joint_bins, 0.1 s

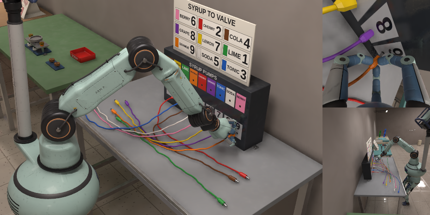R joints 26 43 100 -58 -24 99, 639 -231 71, 74 -1 -67, 34 -86 38, 13, tips 0 -16 132, 11 6 132, -12 7 131. Torso joints 305. Base. Camera -477 -1204 1101, 52 68 -52, 79 -61 0

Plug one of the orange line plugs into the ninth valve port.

128 129 127 127 128 129 0 128 128 128 128 128 128 128 128 128 128 128 128 128
